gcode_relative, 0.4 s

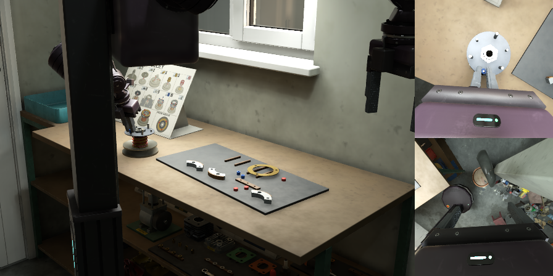R 343 -495 1227, 0 0 -100, 0 -100 0, 110. L 99 610 905, 28 29 -92, 72 -70 0, 11. Base. Camera -236 -1201 1466, 31 90 -31, 94 -33 0

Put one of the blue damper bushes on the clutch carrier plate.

T2 G91 G1 X0.2 Y0.0 Z-2.2 A0.0 B0.0 C0.0 S0.0
